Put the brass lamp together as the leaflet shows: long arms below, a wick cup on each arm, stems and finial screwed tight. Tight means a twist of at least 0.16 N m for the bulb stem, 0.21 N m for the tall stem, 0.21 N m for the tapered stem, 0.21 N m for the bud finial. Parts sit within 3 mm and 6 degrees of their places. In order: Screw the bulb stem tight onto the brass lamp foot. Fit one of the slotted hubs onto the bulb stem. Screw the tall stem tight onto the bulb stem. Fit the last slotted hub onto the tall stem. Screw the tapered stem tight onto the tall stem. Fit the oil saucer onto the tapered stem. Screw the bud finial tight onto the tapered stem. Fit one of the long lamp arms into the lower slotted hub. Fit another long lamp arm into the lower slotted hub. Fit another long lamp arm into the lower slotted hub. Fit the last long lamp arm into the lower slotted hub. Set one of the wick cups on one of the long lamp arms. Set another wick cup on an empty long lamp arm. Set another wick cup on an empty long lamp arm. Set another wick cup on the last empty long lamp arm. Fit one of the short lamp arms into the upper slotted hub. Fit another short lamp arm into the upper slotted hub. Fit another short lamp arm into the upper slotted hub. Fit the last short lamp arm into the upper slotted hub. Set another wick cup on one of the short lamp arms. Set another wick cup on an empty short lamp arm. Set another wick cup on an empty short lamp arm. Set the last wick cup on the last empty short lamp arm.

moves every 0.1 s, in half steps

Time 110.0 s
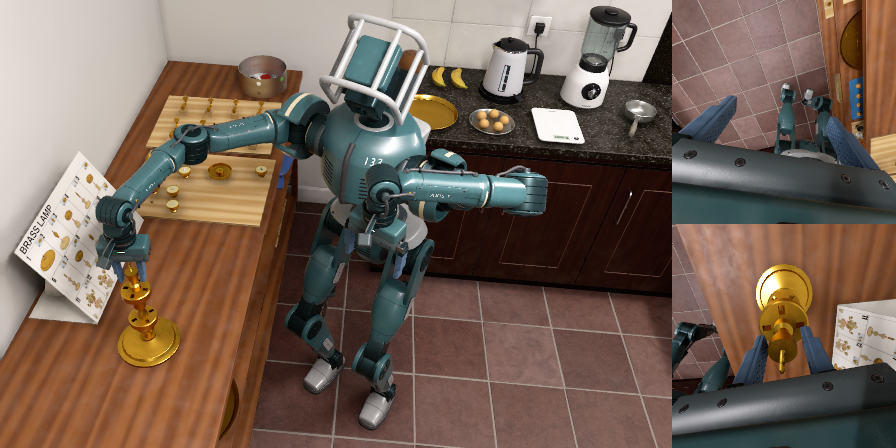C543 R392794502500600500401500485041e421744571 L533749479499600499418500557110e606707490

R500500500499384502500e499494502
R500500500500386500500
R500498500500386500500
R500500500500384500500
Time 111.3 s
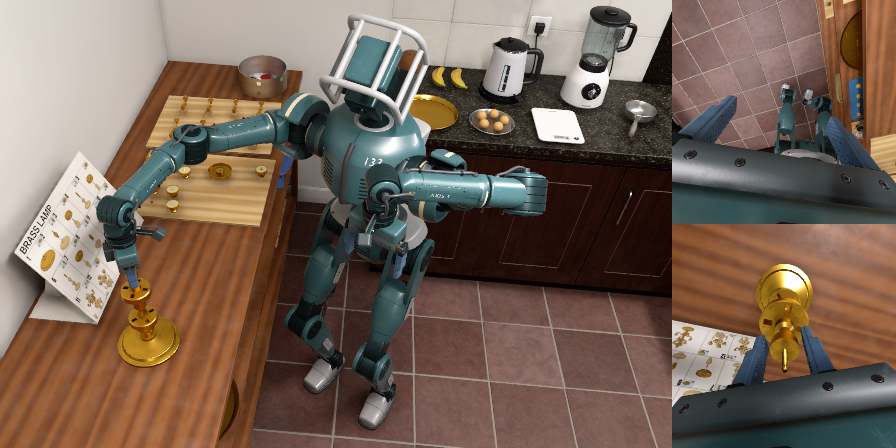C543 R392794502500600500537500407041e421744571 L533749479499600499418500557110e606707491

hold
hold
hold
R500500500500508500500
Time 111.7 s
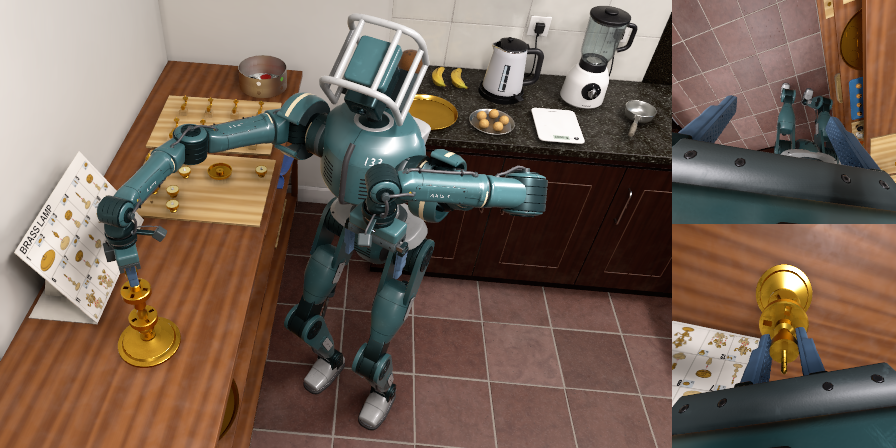C543 R392794502500600500538500407029e421744571 L533749479499600499418500557110e606707491

R500500500500546500492
R500500500500590500500
R500500500500610500500
R500500500500612500500
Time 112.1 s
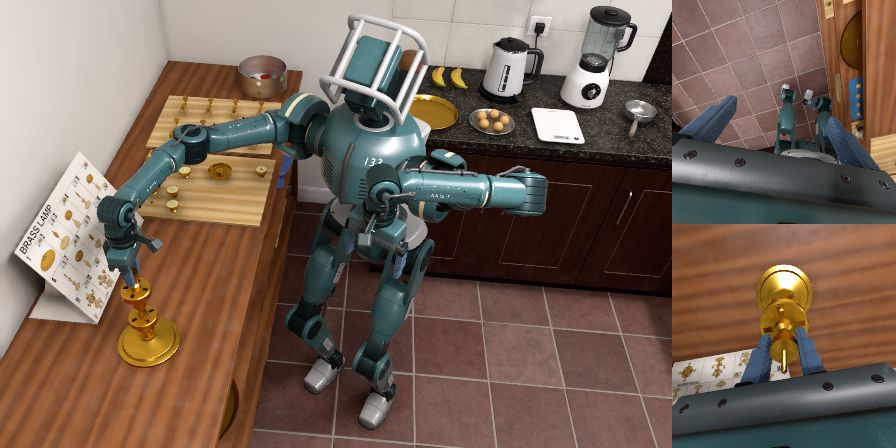C543 R392794502500600500484500401029e421744571 L533749479499600499418500557110e606707491

R500500500500614500500
R500500500500614500500
R500500500500614500500
R500500500500614500500
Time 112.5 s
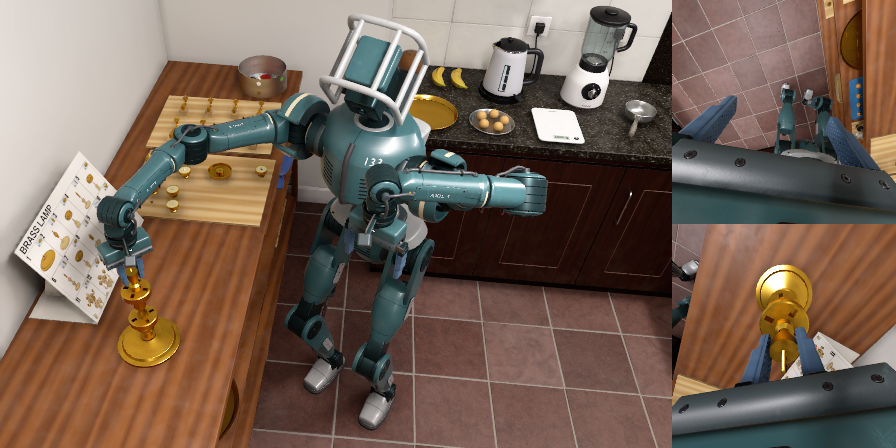C543 R392794501500600500416500446029e421744571 L533749479499600499418500557110e606707491

R500500500500616500500e501492498
R500500500500614500500
R500500500500614500500
R500500500500614500500
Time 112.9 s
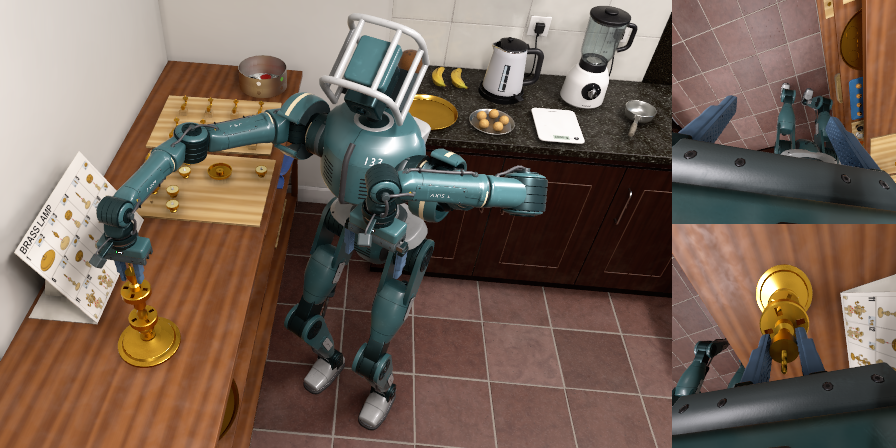C543 R392794501500600500404500528029e421743571 L533749479499600499418500557110e606707490

R502500501500614500500
R502502501500614500500
R502502501500614500500
R502502501500614500500
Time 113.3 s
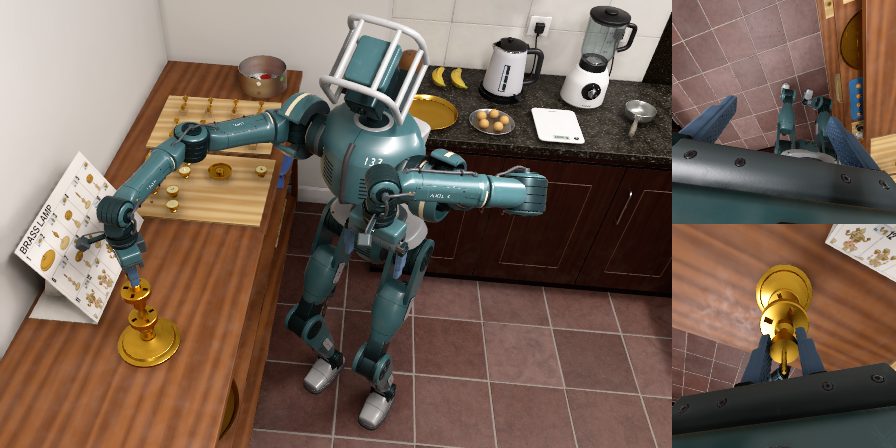C543 R392794502500600500457500590029e421742571 L533749479499600499418500557110e606707490

R500502500500614500500
R502502501500614500500
R502502501500614500500
R500502500501614498500
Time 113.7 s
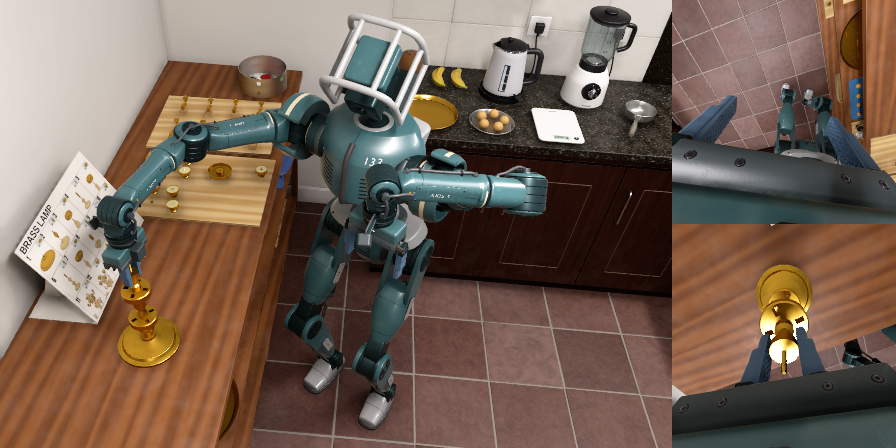C543 R392794502500600500539500592029e421742571 L533749479499600499418500557110e606707490

R501502498501614498500e505492497
R502502501500614500500
R500502500500614500500
R500502500501606498500
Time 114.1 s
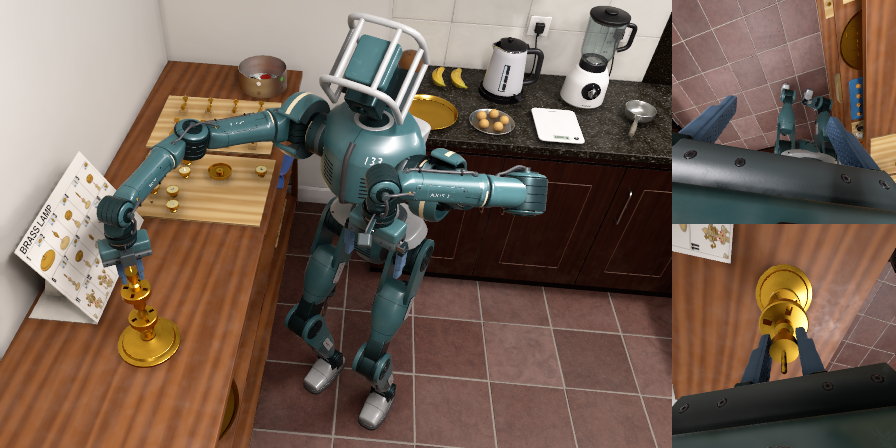C543 R392794502500600500595500532029e421740571 L533749479499600499418500557110e606707490

R500502500500568500500
R500502500500524500512
hold
hold
hold
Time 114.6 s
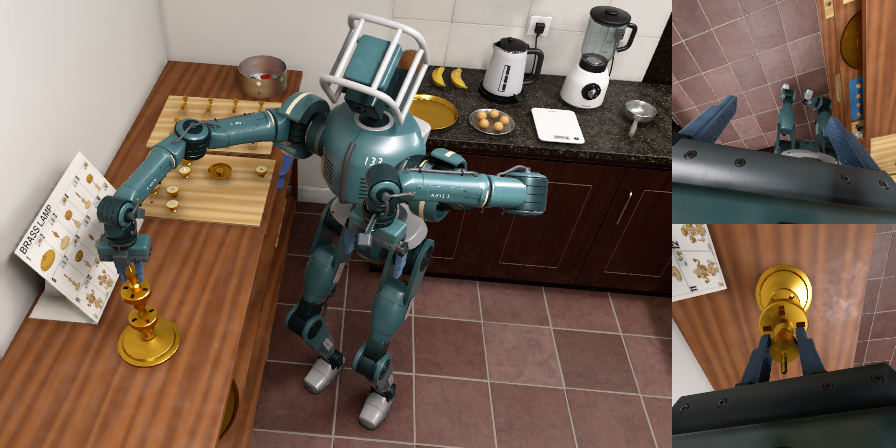C543 R392794502500600500600500502029e421740571 L533749479499600499418500557110e606707490

hold
hold
hold
hold
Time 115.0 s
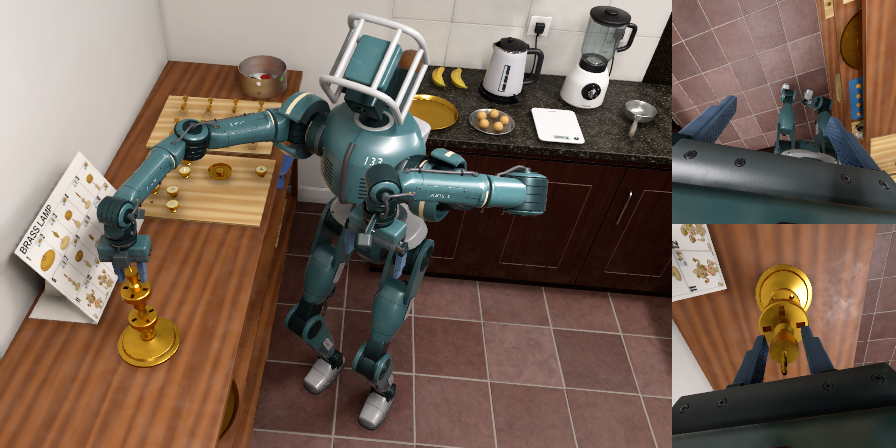C543 R392794502500600500600500502041e421740571 L533749479499600499418500557110e606707490

R500498500500494500500
R500498500500454500500
R500500500500410500500
R500502500500390500500
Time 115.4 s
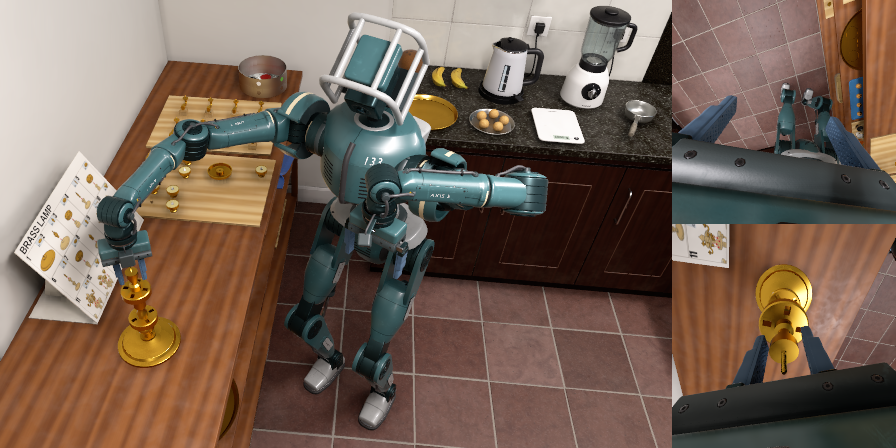C543 R392794502500600500590500545041e421741571 L533749479499600499418500557110e606707490

R500500500500388500500
R500498500500386500500
R500500500500386500500
R501500498500386500500
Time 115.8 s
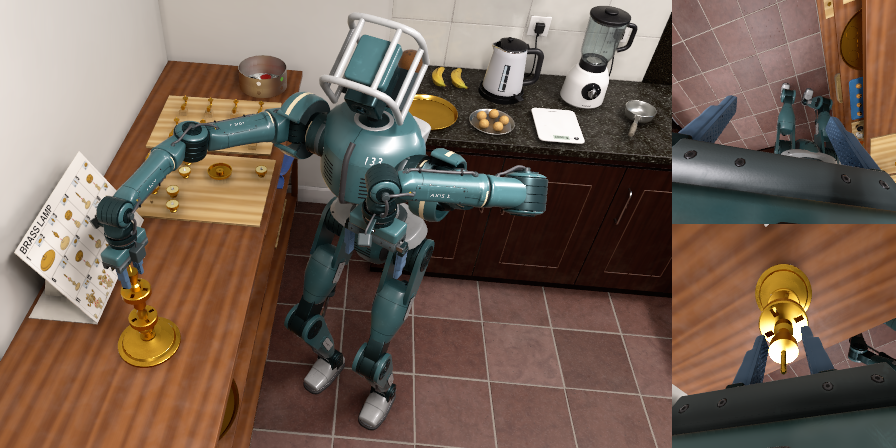C543 R392794502500600500527500596041e421742571 L533749479499600499418500557110e606707490

R500500500500386500500
R500500500500386500500
R500500500500386500500
R500500500500386500500
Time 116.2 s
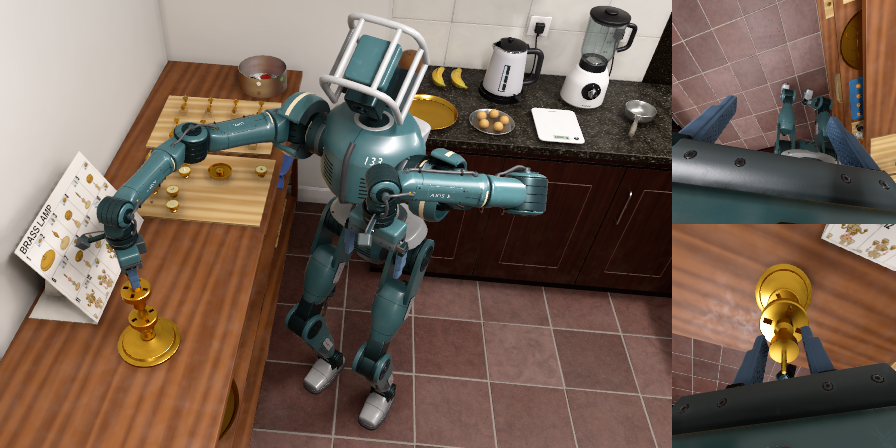C543 R392794502500600500445500584041e421742571 L533749479499600499418500557110e606707490

R500500500498386499500
R500500500498386499500
R500500500500386500500
R500500500500386500500
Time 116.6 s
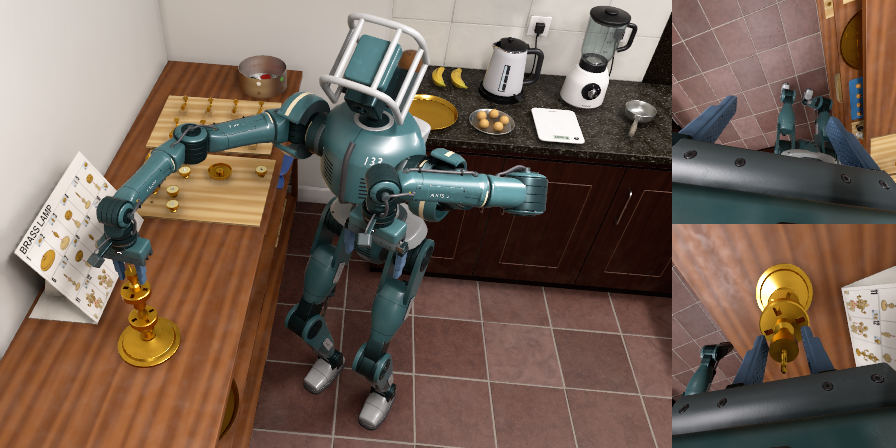C543 R392794502500600500401500514041e421743571 L533749479499600499418500557110e606707490

R500500500500386500500
R498500499499386502500
R500500500498388499500
R500500500500388500500
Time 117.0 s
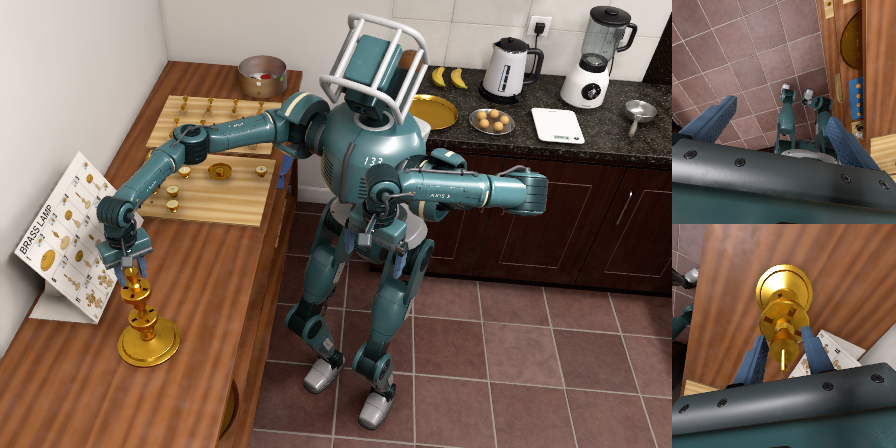C543 R392794502500600500417500444041e421744571 L533749479499600499418500557110e606707490

R500500500500386500500
R500500500500386500500
R500500500500386500500e501496498
R500500500500386500500
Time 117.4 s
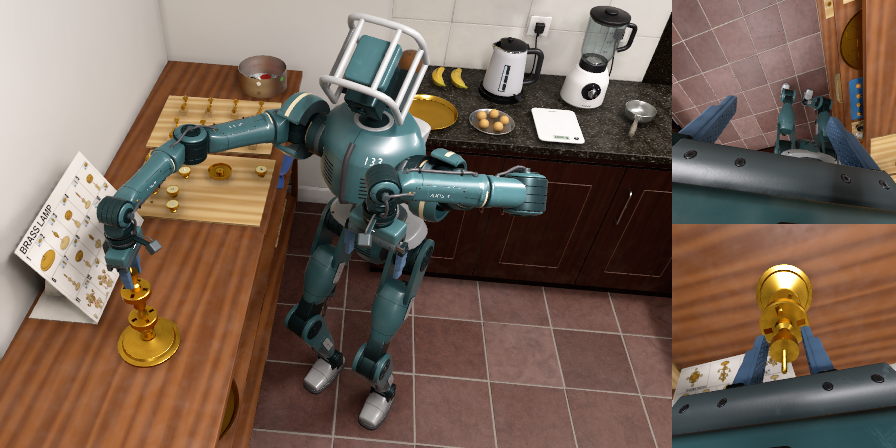C543 R392794502500600500498500400041e421744571 L533749479499600499418500557110e606707490

R501500498500394500500
R500500500500434500500
R500500500500474500500
hold
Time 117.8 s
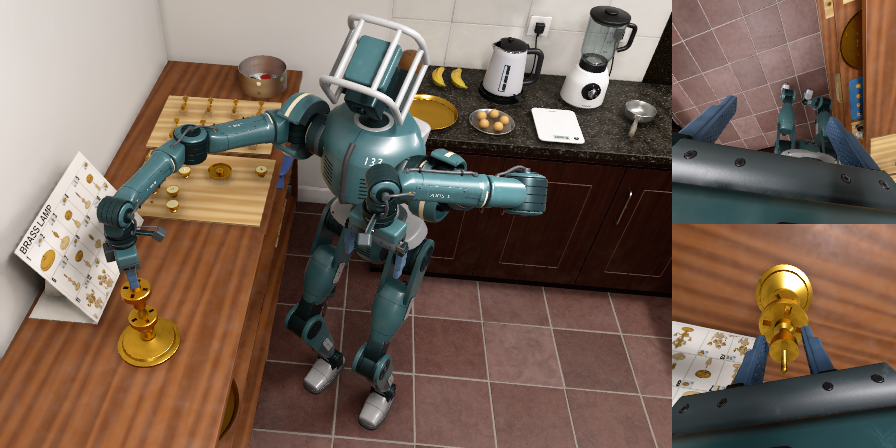C543 R392794502500600500538500407041e421744571 L533749479499600499418500557110e606707490

hold
R500500500500502500481
hold
hold
hold
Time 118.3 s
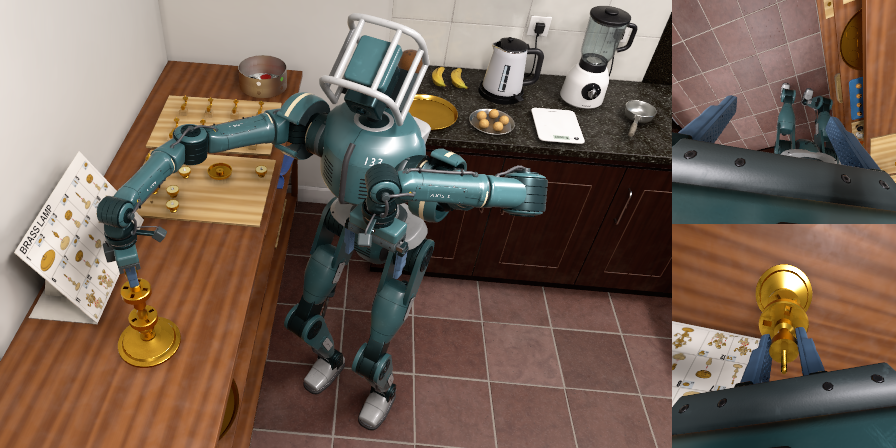C543 R392794502500600500537500407029e421744571 L533749479499600499418500557110e606707490

R500500500500508500500
R500500500500546500500
R500500500500590500493
R500500500500610500500
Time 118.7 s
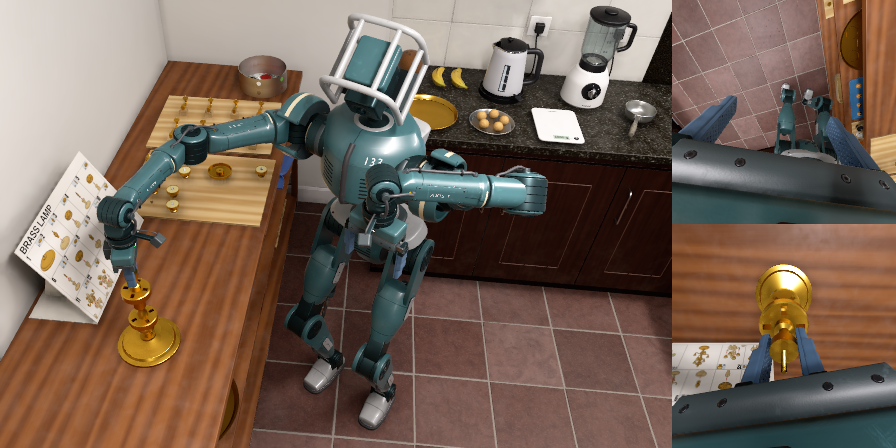C543 R392794502500600500504500400029e421744571 L533749479499600499418500557110e606707490

R500500500500612500500
R500500500500614500500
R500500500500614500500
R500500500500614500500
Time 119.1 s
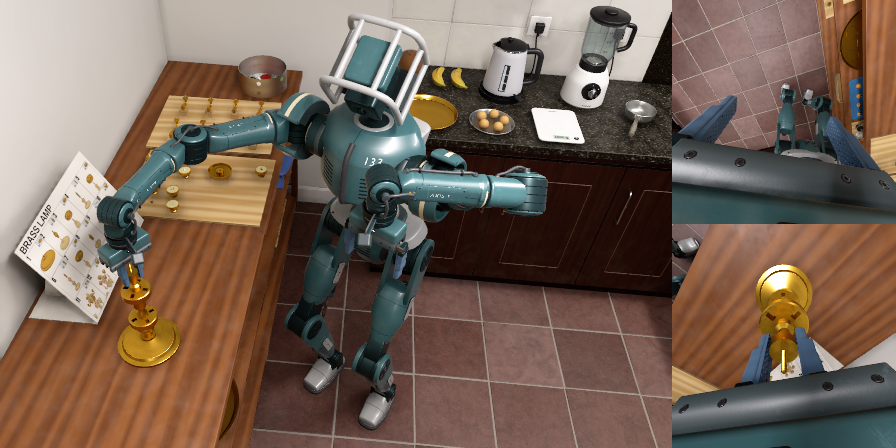C543 R392794502500600500428500430029e421744571 L533749479499600499418500557110e606707490

R500500500500614500500
R500500500500614500500
R500500500500614500500e501492498
R500500500500614500500
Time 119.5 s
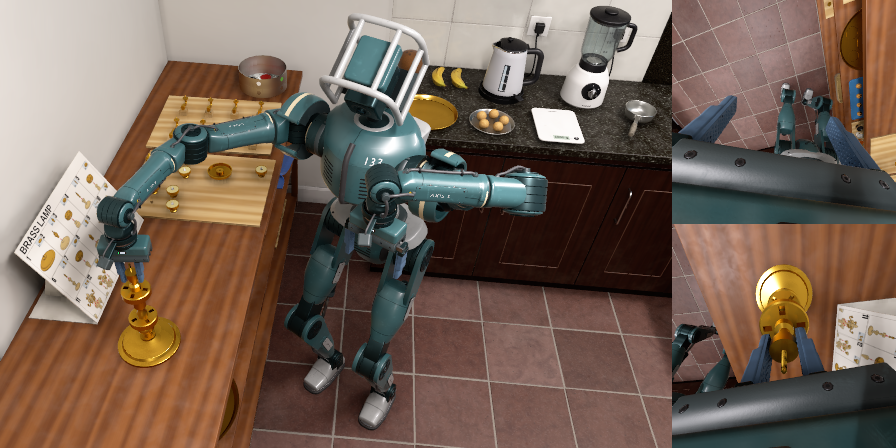C543 R392794502500600500400500507029e421743571 L533749479499600499418500557110e606707490

R500502500500614500500
R500502500500614500500
R500502500500614500500
R500502500500614500500
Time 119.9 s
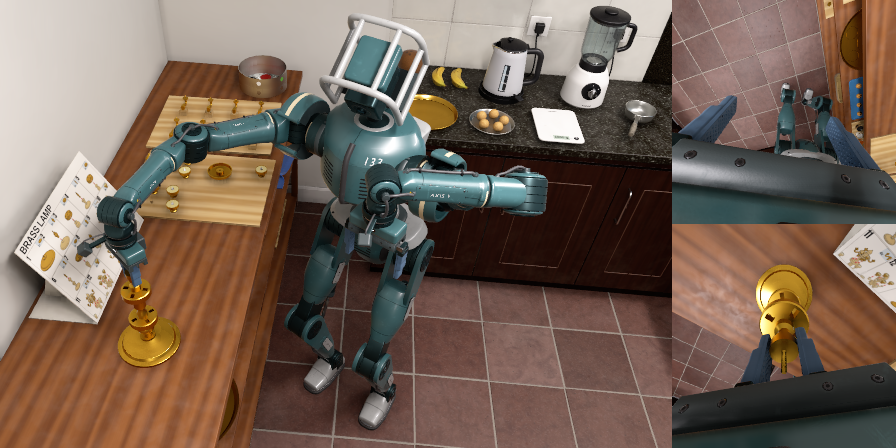C543 R392794502500600500439500580029e421742571 L533749479499600499418500557110e606707490

R500502500501614498500
R500502500501614498500
R500502500500614500500
R500502500500614500504
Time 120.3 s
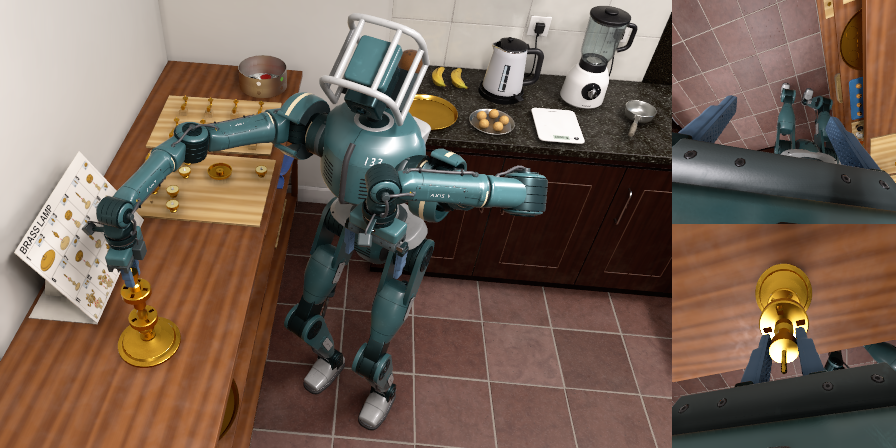C543 R392794502500600500520500598029e421742571 L533749479499600499418500557110e606707490

R500502500500614500500
R500502500500616500500e502488501
R500502500500614500500
R500502500501614498500
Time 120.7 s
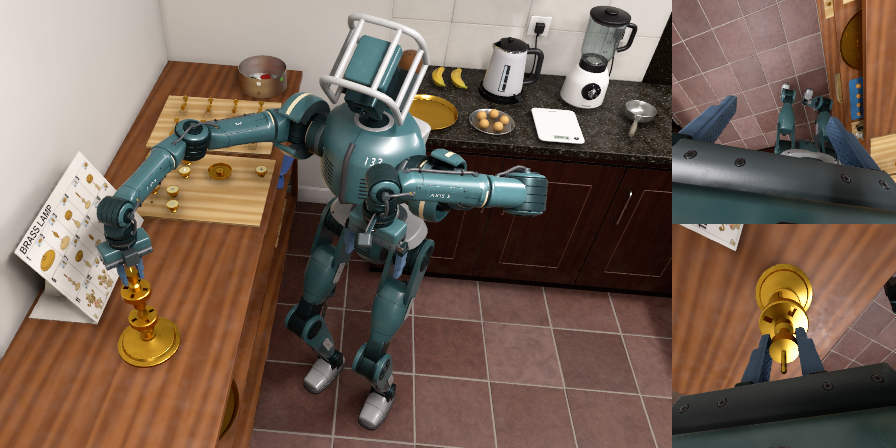C543 R392794502500600500581500559029e421740571 L533749479499600499418500557110e606707490

R500502500501606498500
R500502500500566500500
R500502500500524500512
hold
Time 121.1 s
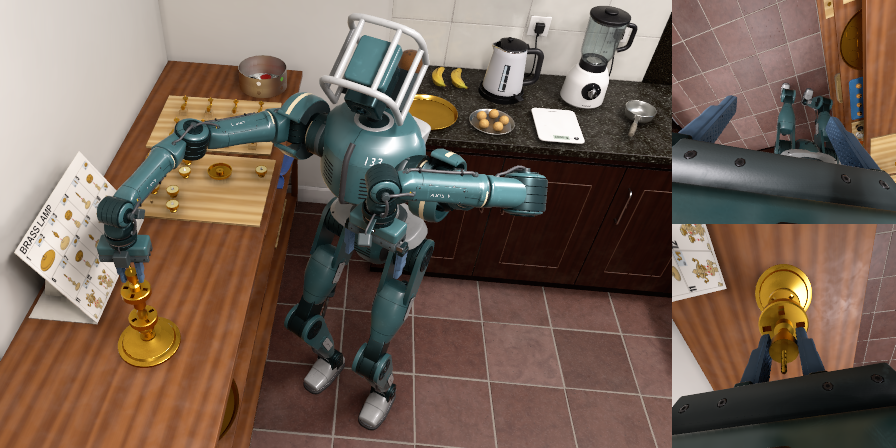C543 R392794502500600500600500502034e421740571 L533749479499600499418500557110e606707490

R500500500
R500498500500500500500
R500498500500492500500
R500500500500454500500
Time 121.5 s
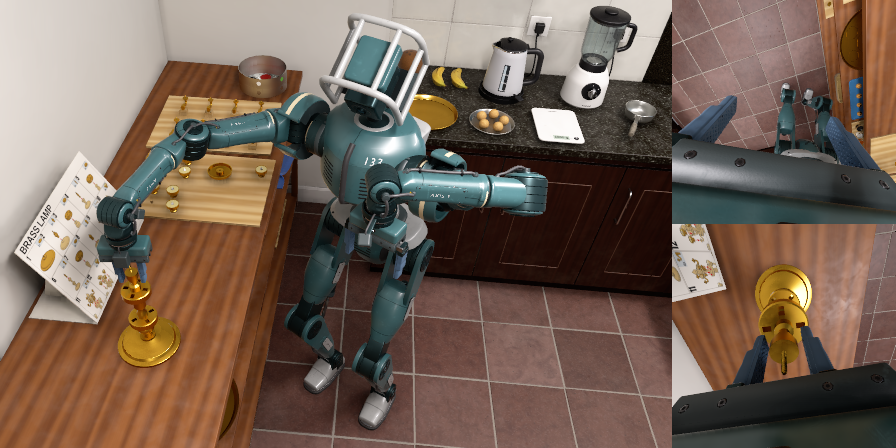C543 R392794502500600500600500504041e421740571 L533749479499600499418500557110e606707490

R500500500500410500500
R500500500500390500500
R500500500500388500500
R500500500500386500500
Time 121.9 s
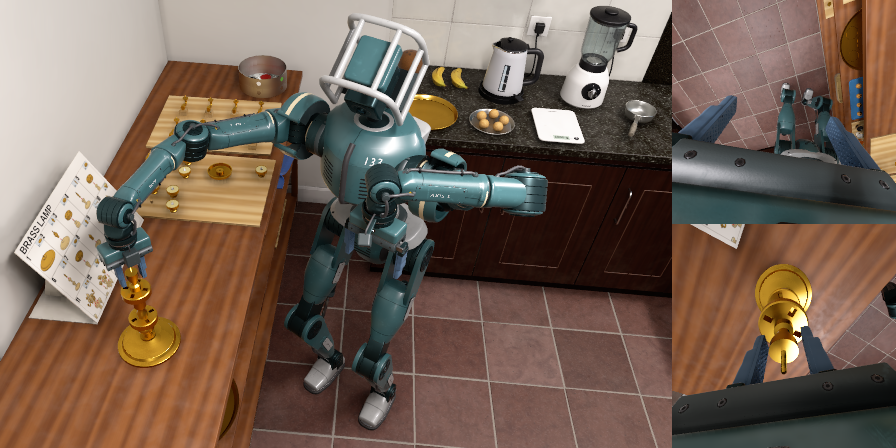C543 R392794502500600500572500570041e421741571 L533749479499600499418500557110e606707490

R500500500500386500500
R500500500499386502500
R500500500499386502500
R500500500500386500500
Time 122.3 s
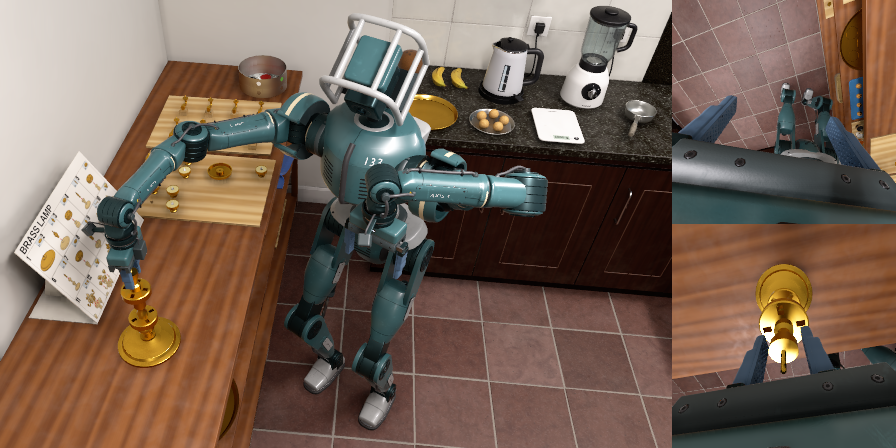C543 R392794502500600500495500600041e421742571 L533749479499600499418500557110e606707490

R500500500500386500500
R500500500500386500500
R500500500500388500500
R500500500500386500500
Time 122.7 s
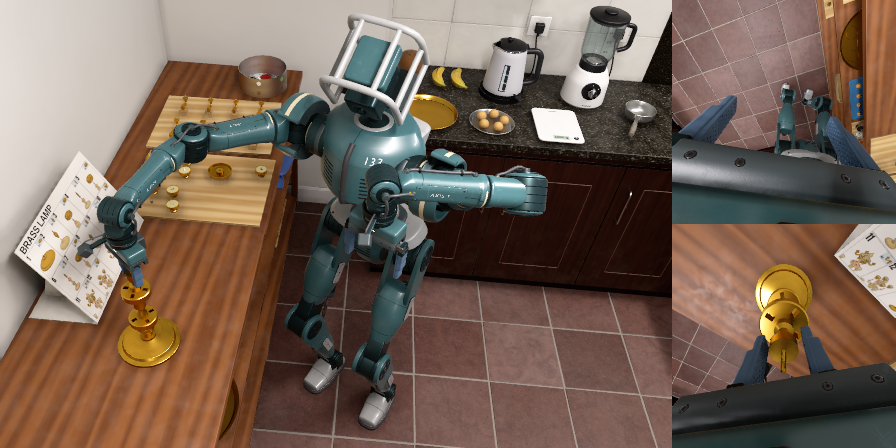C543 R392794502500600500422500563041e421743571 L533749479499600499418500557110e606707490

R500500500500386500500
R500500500500386500500
R500500500500386500500
R500500500500386500500
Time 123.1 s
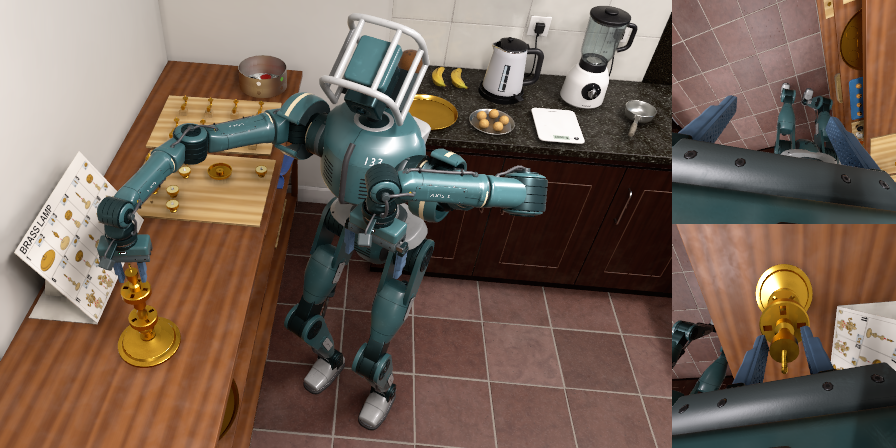C543 R392794502500600500401500483041e421744571 L533749479499600499418500557110e606707490

R500500500500386500500
R500500500500386500500
R500500500500386500500
R500500500500386500500
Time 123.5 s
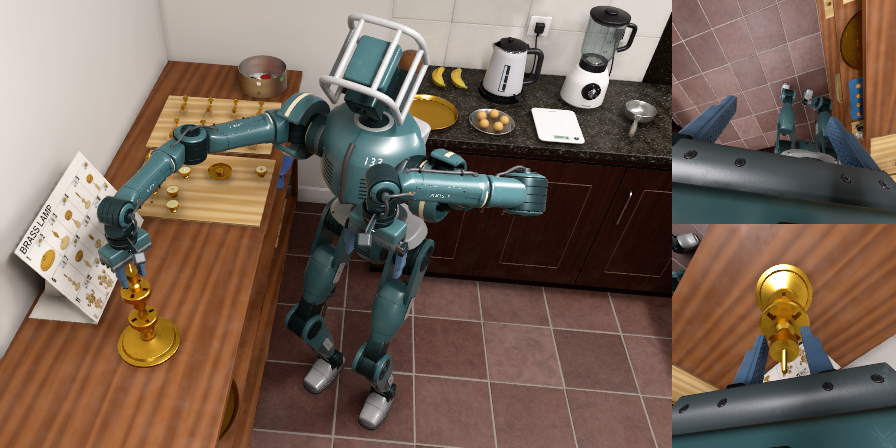C543 R392794502500600500448500415041e420744571 L533749479499600499418500557110e606707490

R500500500500386500500
R500502500500386500500e500496497
R500502500500394500482
R500498497500434500500
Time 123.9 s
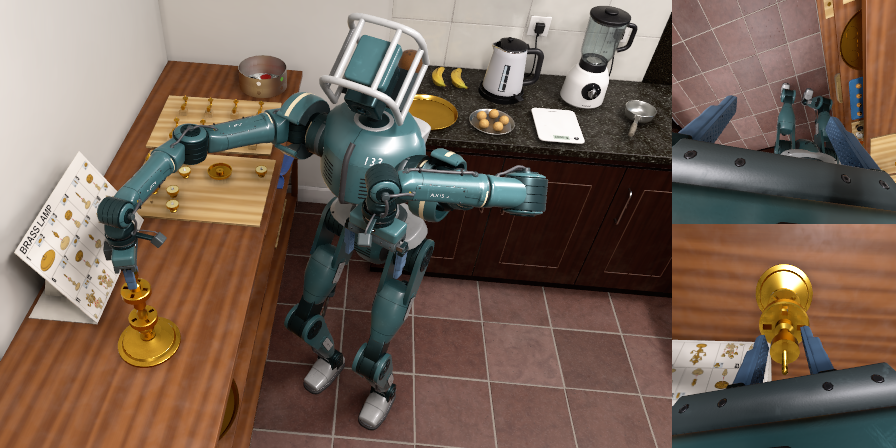C543 R392794502500600500527500404039e420744572 L533749479499600499418500557110e606707490

R500500500500474500500
hold
R500500500501508498500
R500500500501548498492
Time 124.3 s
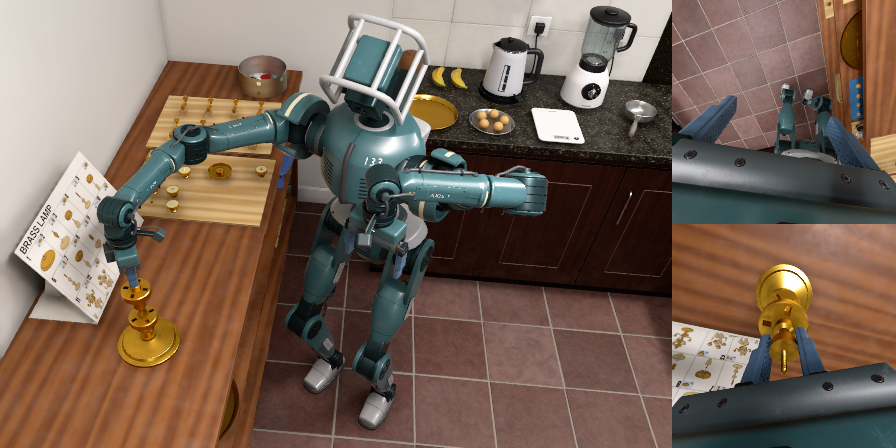C543 R392794502500600500536500407029e421744571 L533749479499600499418500557110e606707490

R500500500500590500500
R500500500500610500500
R500500500500614500500
R500500500500616500500
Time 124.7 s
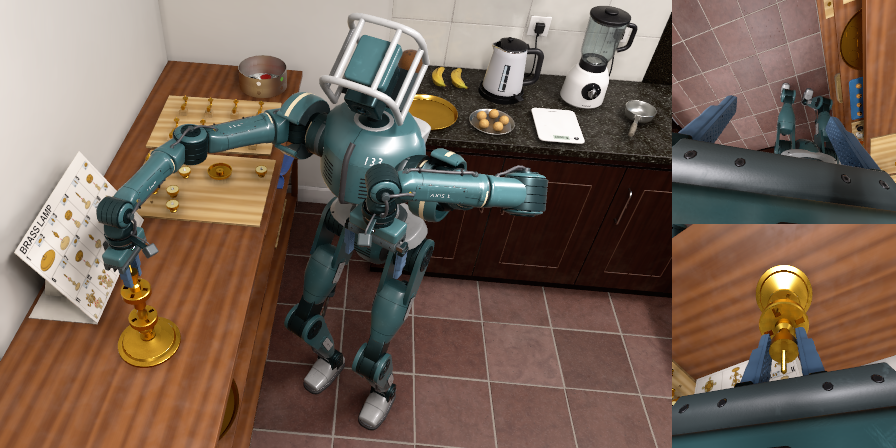C543 R392794502500600500463500407029e421744571 L533749479499600499418500557110e606707490

R500500500500614500500
R500500500500614500500
R500500500500614500500
R500500500500614500500
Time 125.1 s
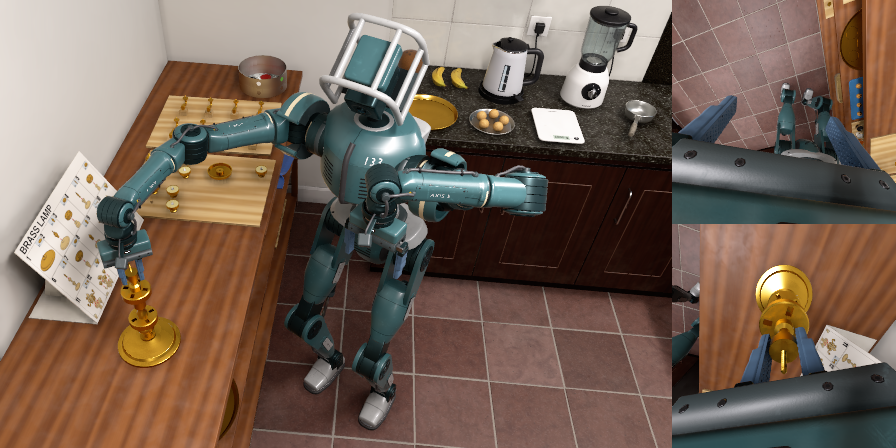C543 R392794502500600500406500466029e420744571 L533749479499600499418500557110e606707490

R500500500501614498500
R500500500501614498500
R500500500500614500500e502490501
R500500500500614500500
